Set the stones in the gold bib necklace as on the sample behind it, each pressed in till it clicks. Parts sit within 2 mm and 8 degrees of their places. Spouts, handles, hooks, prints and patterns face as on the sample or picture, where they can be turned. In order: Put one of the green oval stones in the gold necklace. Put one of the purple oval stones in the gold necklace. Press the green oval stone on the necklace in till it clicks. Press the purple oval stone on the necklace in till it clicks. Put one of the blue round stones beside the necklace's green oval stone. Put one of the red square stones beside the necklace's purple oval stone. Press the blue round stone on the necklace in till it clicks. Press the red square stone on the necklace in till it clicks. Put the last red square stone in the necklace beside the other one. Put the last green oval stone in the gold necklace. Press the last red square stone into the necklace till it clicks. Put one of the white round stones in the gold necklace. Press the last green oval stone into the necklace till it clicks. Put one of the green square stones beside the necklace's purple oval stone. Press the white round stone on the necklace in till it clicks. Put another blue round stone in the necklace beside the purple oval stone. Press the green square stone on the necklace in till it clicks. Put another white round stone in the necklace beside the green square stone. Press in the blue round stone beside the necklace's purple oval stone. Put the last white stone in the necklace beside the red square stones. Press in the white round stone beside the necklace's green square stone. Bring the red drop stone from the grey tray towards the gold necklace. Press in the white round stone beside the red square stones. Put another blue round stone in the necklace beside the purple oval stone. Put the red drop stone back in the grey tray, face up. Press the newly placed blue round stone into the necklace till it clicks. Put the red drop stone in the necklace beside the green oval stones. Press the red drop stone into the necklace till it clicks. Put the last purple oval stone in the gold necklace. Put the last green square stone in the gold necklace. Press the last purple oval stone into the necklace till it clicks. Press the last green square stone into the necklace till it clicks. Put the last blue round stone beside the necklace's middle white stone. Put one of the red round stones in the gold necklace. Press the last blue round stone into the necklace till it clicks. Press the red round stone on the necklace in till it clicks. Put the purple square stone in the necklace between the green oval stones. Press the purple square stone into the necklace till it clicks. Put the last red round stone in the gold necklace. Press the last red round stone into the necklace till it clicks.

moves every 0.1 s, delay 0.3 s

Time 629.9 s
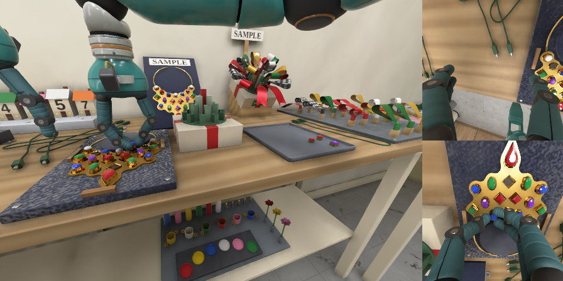C523 R458530319500600500408500460004t500488645i512509647m488509647e532473309 L412514303476597492592526529126t500575645i512426647m488426647e384444248 E484523

hold
Rt500502500
Rt500501500i500499500m500499500
Rt500499500i500501500m500501500
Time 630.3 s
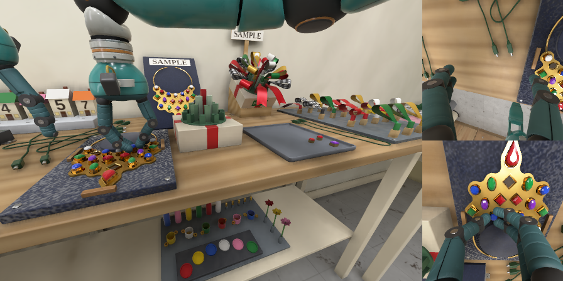C523 R458531319500600500408500460004t500488645i512509647m488509647e533473309 L412514303476597492592526529126t500575645i512426647m488426647e384444248 E484523

Rt500498500i500502500m500503500
Rt500496500i500504500m500504500
Rt500496500m500504500
Rt500496500i500503500
